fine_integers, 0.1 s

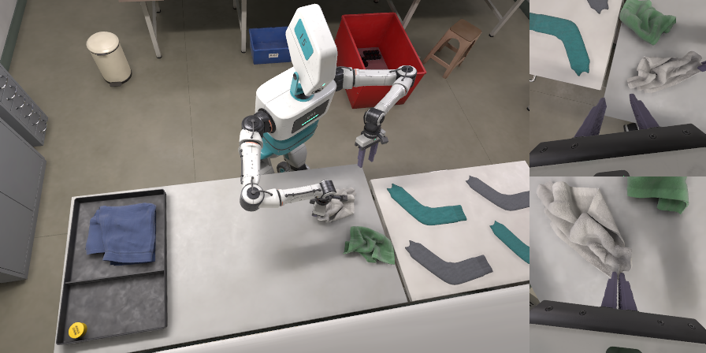R 442 -166 64, 3 1 -100, 59 -80 1, 4. L 416 151 179, 31 -5 -95, -15 -99 0, 55. Base. Camera 637 -738 1429, -32 33 -89, 62 78 7
44201,-16638,6357,-29822,-9835,-496,444,41568,15115,17945,30693,-2269,4872,5537,0,0,0

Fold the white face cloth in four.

42702,-17650,6357,-30445,-7876,-627,0,41568,15122,17939,30698,-2267,4876,5537,-4,1,1
